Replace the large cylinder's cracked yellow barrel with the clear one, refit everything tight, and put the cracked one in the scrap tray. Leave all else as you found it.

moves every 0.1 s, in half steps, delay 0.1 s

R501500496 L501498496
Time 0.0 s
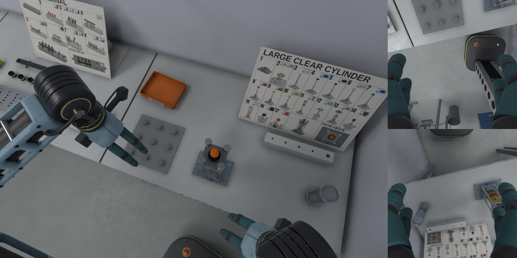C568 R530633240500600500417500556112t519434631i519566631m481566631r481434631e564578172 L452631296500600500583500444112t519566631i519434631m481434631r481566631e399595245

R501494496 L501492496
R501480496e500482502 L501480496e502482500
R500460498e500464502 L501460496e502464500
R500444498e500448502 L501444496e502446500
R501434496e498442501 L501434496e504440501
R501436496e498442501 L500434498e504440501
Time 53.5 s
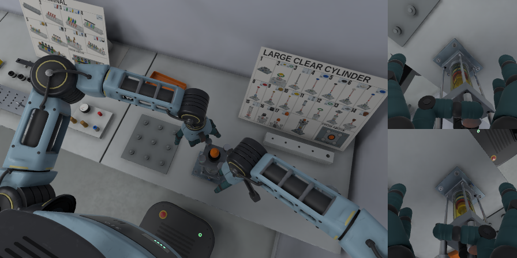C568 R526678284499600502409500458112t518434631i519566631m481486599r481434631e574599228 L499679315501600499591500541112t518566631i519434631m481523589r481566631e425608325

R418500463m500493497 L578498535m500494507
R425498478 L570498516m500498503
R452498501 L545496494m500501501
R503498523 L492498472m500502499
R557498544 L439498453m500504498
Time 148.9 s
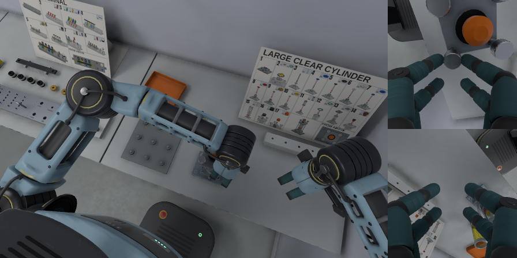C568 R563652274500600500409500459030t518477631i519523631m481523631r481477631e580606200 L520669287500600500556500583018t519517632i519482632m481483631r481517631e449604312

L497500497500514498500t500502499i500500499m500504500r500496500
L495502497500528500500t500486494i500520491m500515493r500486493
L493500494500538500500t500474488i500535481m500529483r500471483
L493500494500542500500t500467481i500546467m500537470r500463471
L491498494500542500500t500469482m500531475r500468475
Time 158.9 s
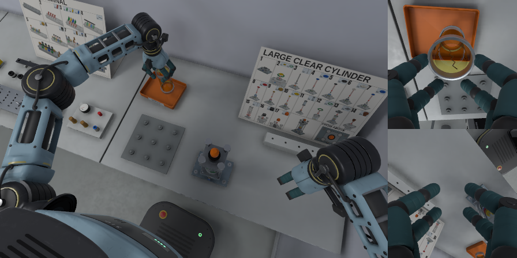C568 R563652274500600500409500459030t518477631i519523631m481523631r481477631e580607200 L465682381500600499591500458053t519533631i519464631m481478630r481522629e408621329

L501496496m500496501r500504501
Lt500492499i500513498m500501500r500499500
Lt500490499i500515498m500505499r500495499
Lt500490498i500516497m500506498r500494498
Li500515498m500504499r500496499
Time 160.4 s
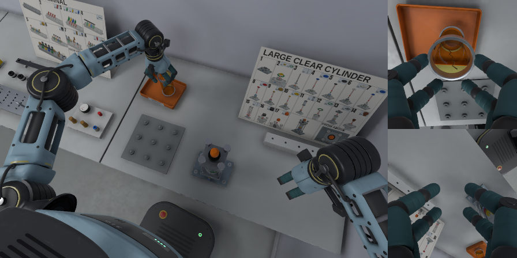C568 R563652274500600500409500459030t518477631i519523631m481523631r481477631e580607200 L465689381500600499591500458052t519533631i519465631m481481628r481519628e409624329

Lt500493499i500513498m500494502r500506502
Lt500494500i500511499m500492502r500508502
Lt500495500i500509499m500492502r500508502
Lt500496500i500508499m500493501r500506501
Lr500505500
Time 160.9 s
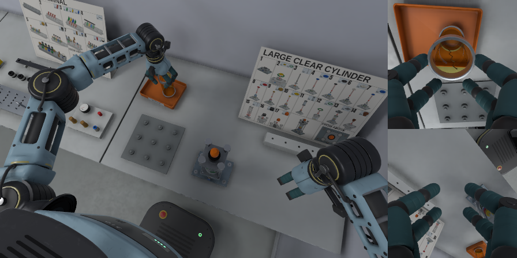C568 R563652274500600500409500459030t518477631i519523631m481523631r481477631e580607200 L465691380500600500591500458053t519533631i519464631m481475631r481524630e409625329

Rt500488500i500512500m500512500r500488500 Lt500498500i500504500m500499500r500501500
Rt500476500i500524500m500524500r500477500 Lt500499500i500501500m500503500r500497500
R498496500t500477500i500523500m500524500r500477500 L496500499t500502500i500498500m500501500r500499500
L496498499t500504500i500496500m500498500r500502500
R498494500 L496488499t500511500i500490500m500485500r500515500
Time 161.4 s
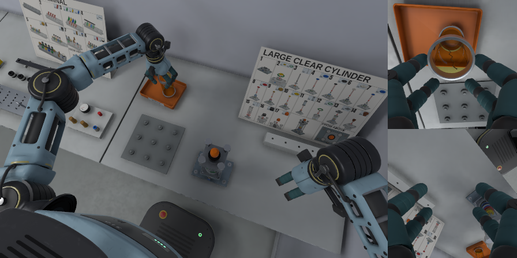C568 R563652274500600500409500459067t518457632i519541632m481540631r481460631e580607200 L465691380500600500591500458055t519534631i519463631m481474631r481525630e409625329

Rm500503500 L499472498t500522499i500479499m500473500r500527500
L499446498t500520499i500479499m500472500r500529500
L497416495i500488499m500480500r500521500
L493394488
L486384472t500501500m500495500
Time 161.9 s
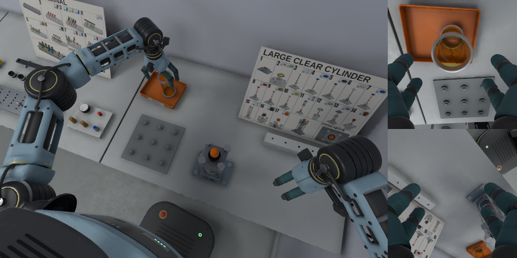C568 R563652274500600500409500459079t518452632i519547631m481548631r481452631e580606200 L465684380500600500591500458099t519557631i519442631m481447631r481554631e408622329

L476390451e456448494
L465402430e437452489
L458414414
L454424407
L456434414
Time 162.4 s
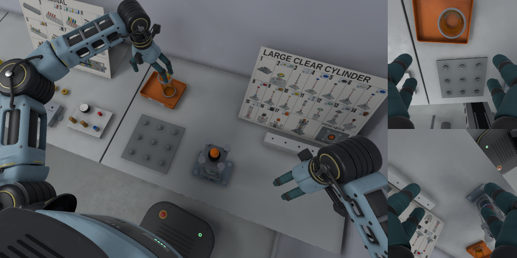C568 R563652274500600500409500459079t518452632i519547631m481548631r481452631e580606200 L461663371501600501591500458100t519558631i519442631m481442631r481558631e398613327

R499500498 L465448430
L476466451
L486482472
hold
hold
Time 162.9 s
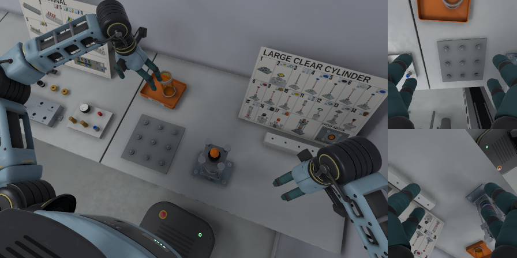C568 R563652274500600500409500459079t518452632i519547631m481548631r481452631e580606200 L455653358501600500591500458100t519558631i519442631m481442631r481558631e387610324

hold
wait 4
R499498496
hold
hold
hold
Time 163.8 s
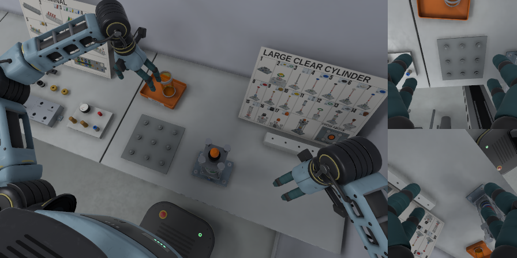C568 R563652274500600500409500459079t518452632i519547631m481548631r481452631e580607200 L454653358500600499591499458100t519558631i519442631m481442631r481558631e387610324

hold
hold
hold
hold
hold
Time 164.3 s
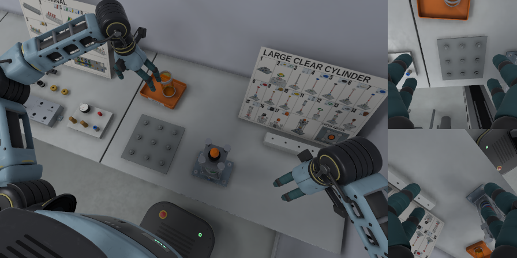C568 R563652274500600500409500459079t518452632i519547631m481548631r481452631e580607200 L454653358500600499591499458100t519558631i519442631m481442631r481558631e387610324

hold
hold
hold
hold
hold
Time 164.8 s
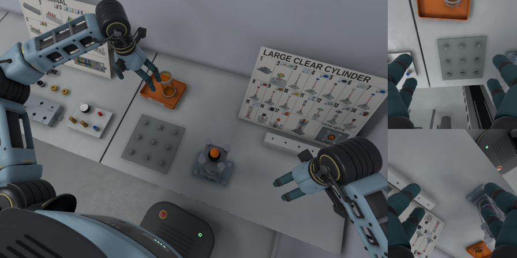C568 R563652274500600500409500459079t518452632i519547631m481548631r481452631e580607200 L454653358500600499591499458100t519558631i519442631m481442631r481558631e387610324

done
